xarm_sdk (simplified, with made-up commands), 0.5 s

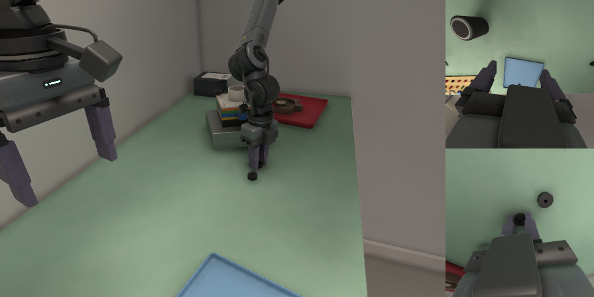R 230 -95 19, 0 0 -100, 34 94 1, 24. L 251 390 269, 0 0 -100, 0 -100 0, 94. Base. Camera -56 527 453, 47 -73 -50, -84 -54 -2
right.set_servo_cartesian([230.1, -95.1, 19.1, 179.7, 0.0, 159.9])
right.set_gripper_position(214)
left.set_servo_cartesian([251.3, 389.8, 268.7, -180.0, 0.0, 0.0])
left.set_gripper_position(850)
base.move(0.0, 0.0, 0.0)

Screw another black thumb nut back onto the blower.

right.set_servo_cartesian([240.3, -114.6, 64.7, 179.6, 0.1, 190.2])
right.set_gripper_position(0)
base.move(0.0, -0.1, 0.0)
